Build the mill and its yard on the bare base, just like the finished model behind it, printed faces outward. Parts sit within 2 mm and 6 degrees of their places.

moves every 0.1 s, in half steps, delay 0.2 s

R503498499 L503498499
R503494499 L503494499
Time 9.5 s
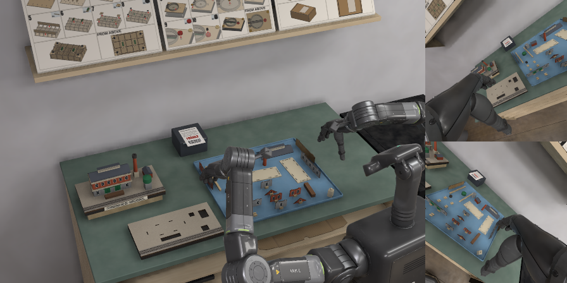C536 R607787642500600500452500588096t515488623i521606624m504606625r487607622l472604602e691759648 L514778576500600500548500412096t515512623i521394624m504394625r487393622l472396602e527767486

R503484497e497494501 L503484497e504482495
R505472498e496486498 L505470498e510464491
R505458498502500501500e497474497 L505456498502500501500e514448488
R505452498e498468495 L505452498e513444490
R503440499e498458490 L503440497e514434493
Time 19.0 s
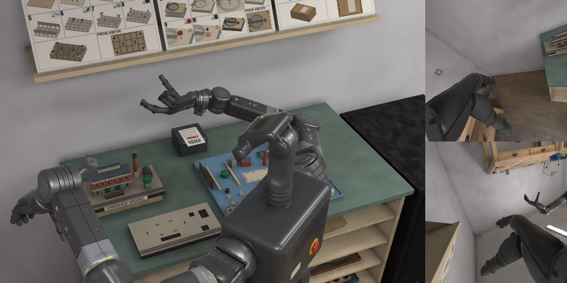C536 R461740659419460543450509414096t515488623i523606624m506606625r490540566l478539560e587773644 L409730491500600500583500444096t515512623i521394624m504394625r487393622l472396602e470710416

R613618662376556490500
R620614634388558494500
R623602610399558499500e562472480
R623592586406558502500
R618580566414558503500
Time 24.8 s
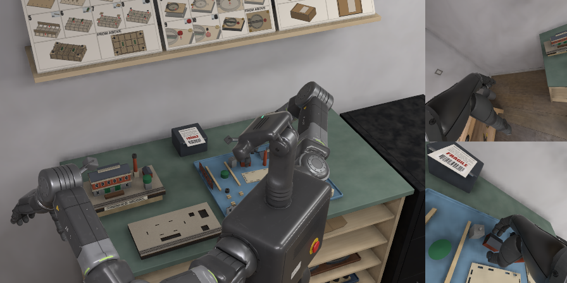C536 R539848699500600500488500599044t515517624i524576625m507577625r490540566l479539560e588742646 L410730491500600500583500444096t515512623i521394624m504394625r487393622l472396602e470710416

hold
Rt500505500i500496500m500495500
hold
Rt500505500i500496500m500495500
Rt500504500i500496500m500495500
Rt500504500i500496500m500495500
Ri500496500m500495500
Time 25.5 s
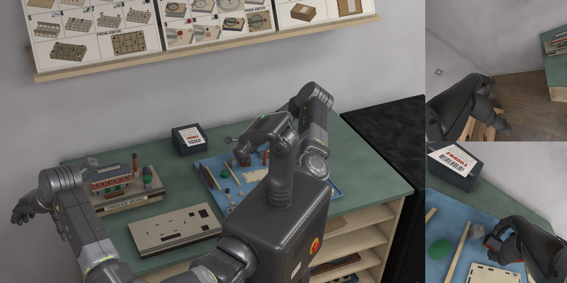C536 R539848699500600500488500599033t515523624i524571625m506571625r490540566l479539560e588742646 L410730491500600500583500444096t515512623i521394624m504394625r487393622l472396602e470710416

Rt500504500i500496500m500495500
Rt500504500i500496500m500495500
Rt500499500i500496500m499500500
Rt500502499i499500500m500498499
Rt501508498i499498499m500496498r500500498l500500499
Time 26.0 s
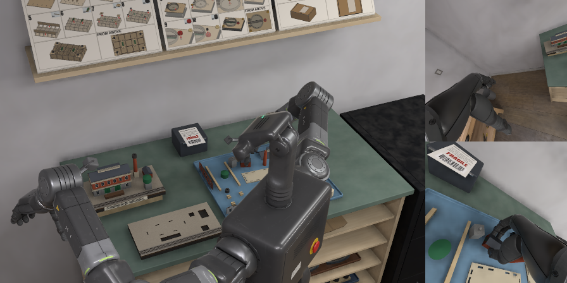C536 R539848699500600500488500599026t515525625i524566625m506566626r490540566l479539560e588742646 L410730491500600500583500444096t515512623i521394624m504394625r487393622l472396602e470710416

Rt501515497i499496499m500494498r500500497l500500497
R500496500t501515496i499494498m500493497l501500497
R500492500r500500497
R500484500i499493498m499492497r500500497l501501497
R498474499t501513497
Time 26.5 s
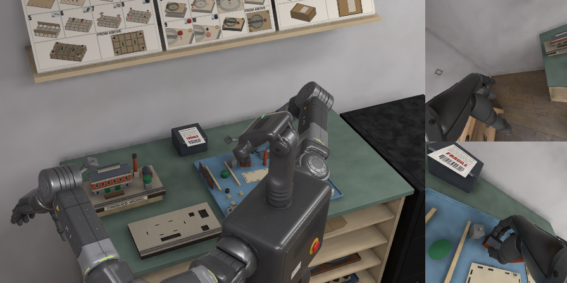C536 R539847699500600500488500599023t515527624i523566625m507565625r490540563l479539557e588742646 L410730491500600500583500444096t515512623i521394624m504394625r487393622l472396602e470710416

R499468497r500500497
R501468498r500500497l500500498
R500474500
R498486499m500493498r500501497l500500498
hold
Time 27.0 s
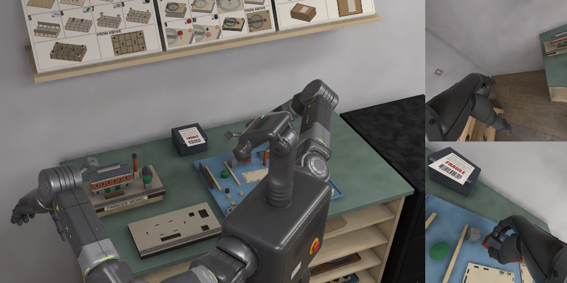C536 R539841699500600500488500599023t515527624i523566625m506565625r490540559l479540553e592739645 L410730491500600500583500444096t515512623i521394624m504394625r487393622l472396602e470710416

hold
R500498500t500514497l501499501
hold
hold
Rl501499501
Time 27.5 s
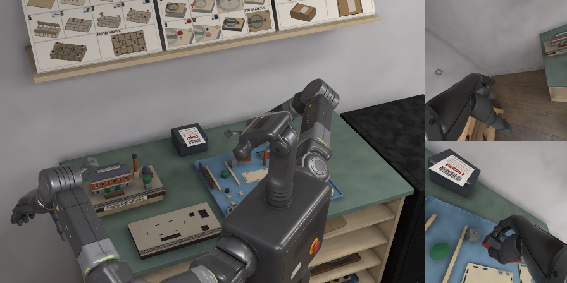C536 R539840699500600500488500599023t515527624i523566625m506565625r490541557l479539553e592739645 L410730491500600500583500444096t515512623i521394624m504394625r487393622l472396602e470710416

hold
Rt501514496l501499501
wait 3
R501484498
R499468497
R492452488502492501500
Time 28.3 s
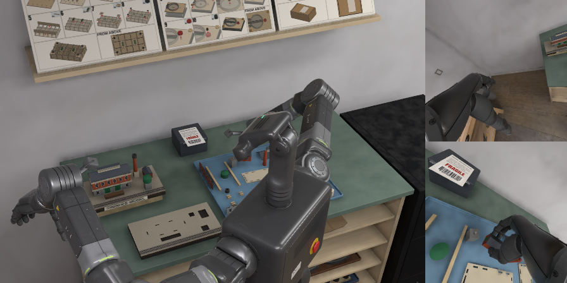C536 R539839699500600500488500599023t515527624i523566625m506565626r490541557l480538554e593738644 L410730491500600500583500444096t515512623i521394624m504394625r487393622l472396602e470710416

R486446472500482500500
R474458448500464500500
R463480428500448500500e534492486
R455498414500438500500e519492491
R451504410501434498500
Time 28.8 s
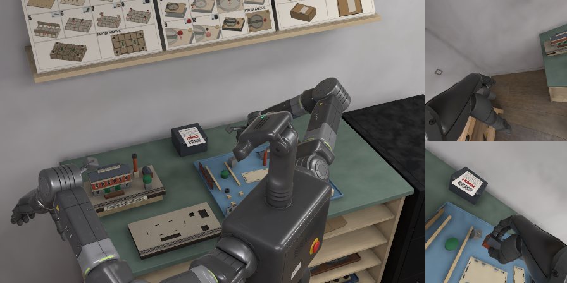C536 R534830690500600501465499594023t515527624i523566625m506565626r490541557l480538554e602736641 L410730491500600500583500444096t515512623i521394624m504394625r487393622l472396602e470710416

R449508409500432500500
R450510408500432500500
R450508408500432500500
R450508408500432500500
R450508408499432502500
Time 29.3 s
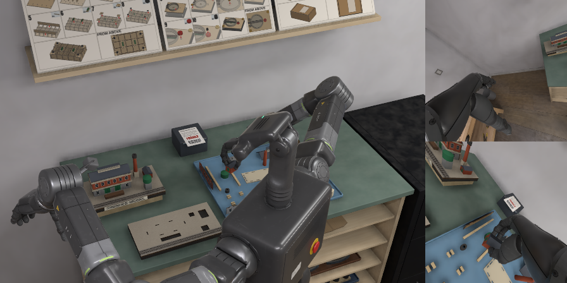C536 R522832667500600502419499559023t515527624i523566625m506565626r490541557l480538554e601733641 L410730491500600500583500444096t515512623i521394624m504394625r487393622l472396602e470710416

R451508408497434501500
R449508409500434500500
R449508409500432500500
R451508408500432500500
R454508414497438501500
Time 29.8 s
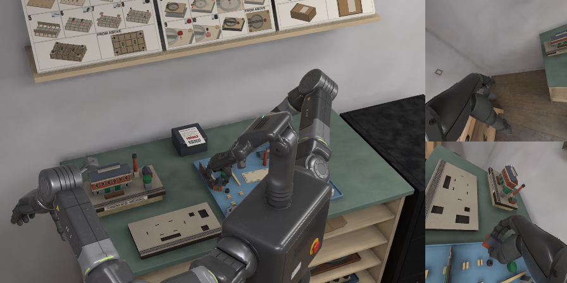C536 R509834643499600502400499503023t515527624i523566625m506565626r490541557l480538554e584727643 L410730491500600500583500444096t515512623i521394624m504394625r487393622l472396602e470710416

R458514424497444501500
R466518436499452502500
R477524456500468500500
R488526478500482500500
R497524492
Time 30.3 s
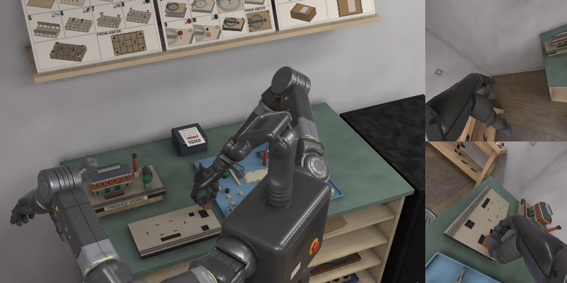C536 R500838625499600501409499459023t515527624i523566625m506565626r490541557l480538554e565727643 L409731491500600500583500444096t515512623i521394624m504394625r487393622l472396602e470710416

R501518498499498502500
R502508501
hold
hold
hold
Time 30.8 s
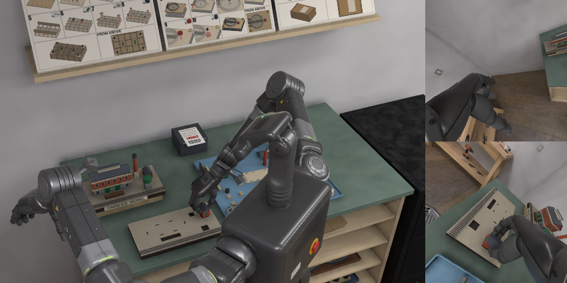C536 R499842624498600501410499455023t515527624i523566625m506565626r490541557l480538554e564731645 L410730491500600500583500444096t515512623i521394624m504394625r487393622l472396602e470710416

hold
hold
hold
hold
R502500501
hold
hold
R502498501
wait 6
R499500502
R497504503497500501500
R497504503
R499504502
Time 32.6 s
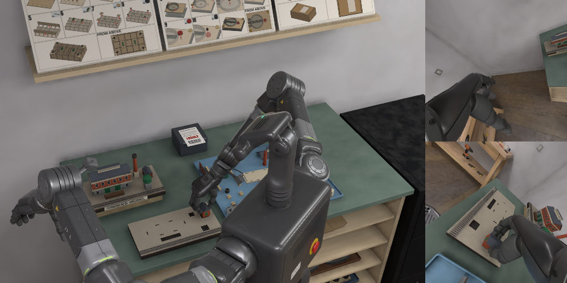C536 R499843625498600501410499456023t515527624i523566625m506565626r490541557l480538554e564731645 L409730491500600500583500444096t515512623i521394624m504394625r487393622l472396602e470710416

R497502501
hold
R499502502
R502502501
R502504501
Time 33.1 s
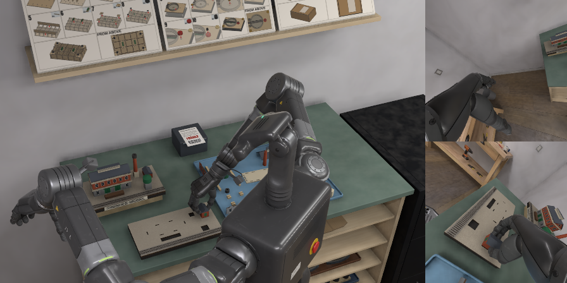C536 R498844625498600500410498456023t515527624i523566625m506565625r490541557l480538554e563732645 L409730491500600500583500444096t515512623i521394624m504394625r487393622l472396602e470710416

R503504499
R502506501
R500506500
R500504500
hold
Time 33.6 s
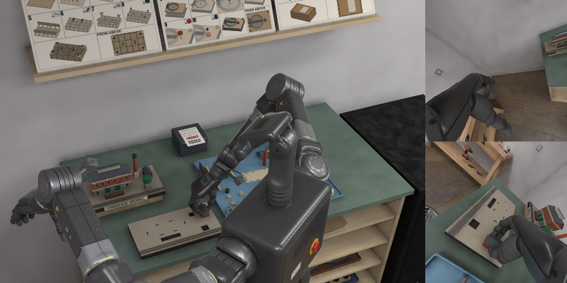C536 R499845625498600500410498456023t515527624i523566625m506565625r490541557l480538554e563734645 L410730491500600500583500444096t515512623i521394624m504394625r487393622l472396602e470710416

hold
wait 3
Rt500507498i500497499m500496499l500500501
Rt500499500i500499500m500499500l500500501
Ri500501500m500501500l501500500
Rt500499500i500502500m500502500l501500500
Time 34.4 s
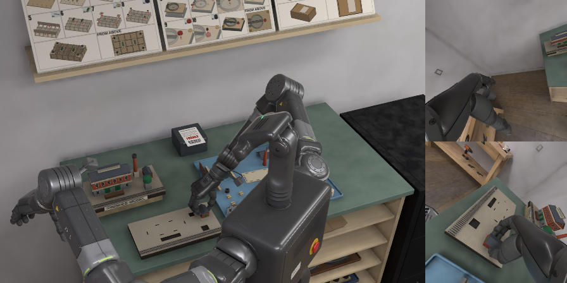C536 R499845625498600500410498456024t515526624i524566625m506565626r490541557l479538554e563734645 L409730491500600500583500444096t515512623i521394624m504394625r487393622l472396602e470710416

Rt500499500i500503500m500503500
Rt500498500i500503500m500503500
Rt500495500i500505500m500506500r500499502l500500501
Rr500499506l500500503
Rt500497500
hold
R500490500r500500502l500501503
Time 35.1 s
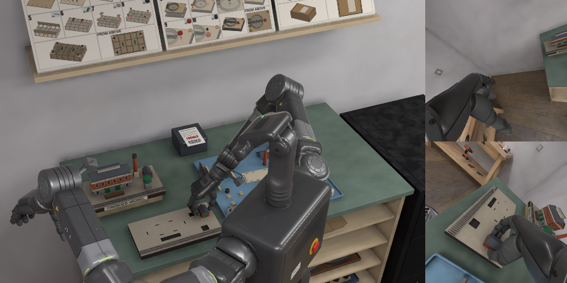C536 R499845625498600500410498456037t515521624i524572625m506572626r491540561l479538556e563734645 L409730491500600500583500444096t515512623i521394624m504394625r487393622l472396602e470710416

R500476500r500500502
R504456506500504500500
R508440516500510500500r500500502
R516440539500522500500
R526460567501538498500
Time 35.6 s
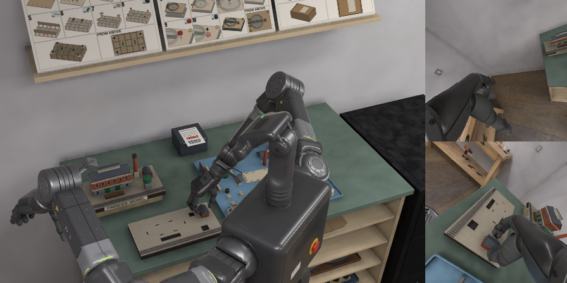C536 R499840626498600500410498457038t515520624i524573625m506573626r491540565l479539559e565727643 L409730491500600500583500444096t515512623i521394624m504394625r487393622l472396602e470710416

R538482596499552497500
R546492619498564499500
R552494630500572500500
R553494633501574498500
R551494632501574498500
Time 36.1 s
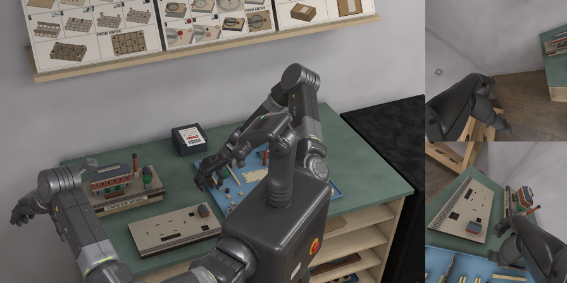C536 R507832647498600500400498498038t515520624i524573625m506573626r491540566l479539559e580723642 L409730491500600500583500444096t515512623i521394624m504394625r487393622l472396602e470710416

R549494631501572498500
R548496628501572498500
R546496623501568498500
R542502608501560498500e478506506
R533508587501548498500e471508507
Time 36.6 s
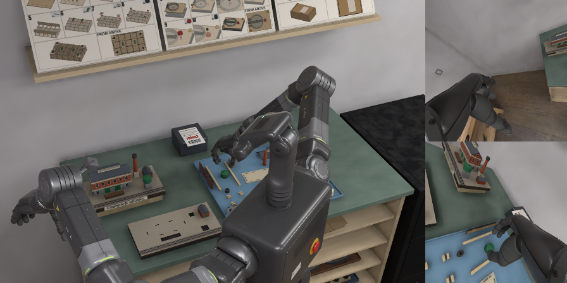C536 R520831681499600500419499558038t515520624i524573625m506573626r491540566l479539559e586726642 L410730491500600500583500444096t515512623i521394624m504394625r487393622l472396602e470710416

R520516560501534498500e481520509
R512524533501518498500e496530509
R505522513503508499500e506526507
Re507518505
hold
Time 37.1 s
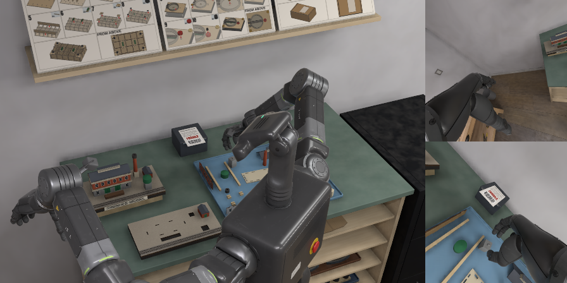C536 R527835697500600499441501581038t515520624i524573625m506573626r491540566l479539559e582730644 L409730491500600500583500444096t515512623i521394624m504394625r487393622l472396602e470710416

hold
hold
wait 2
R498498499
hold
R499498497
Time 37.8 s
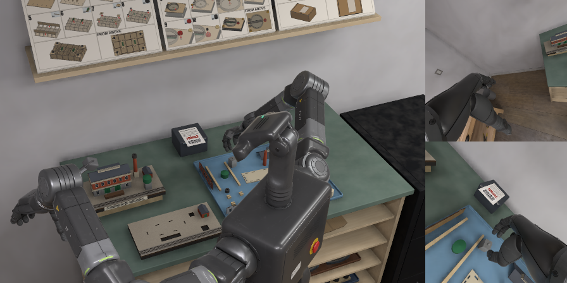C536 R526836697500600501441500581038t515520624i524573625m506573626r491540566l479539559e583731645 L410730491500600500583500444096t515512623i521394624m504394625r487393622l472396602e470710416

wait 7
R500514500498498499500
R500530500
R500536500500498500500
R500532500
R502524501
